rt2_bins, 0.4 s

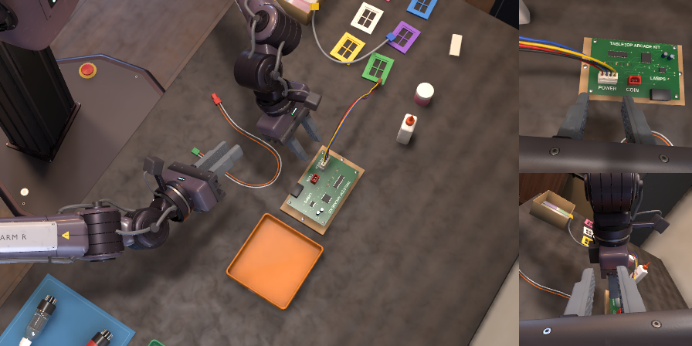R 489 -149 172, 33 92 -19, 79 -16 59, 24. L 604 -41 63, 54 -12 -83, -21 -98 1, 36. Camera 738 -666 1561, -12 34 -93, 93 37 1

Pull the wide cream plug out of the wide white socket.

0 128 128 128 128 128 128 199 136 124 125 132 142 130 172
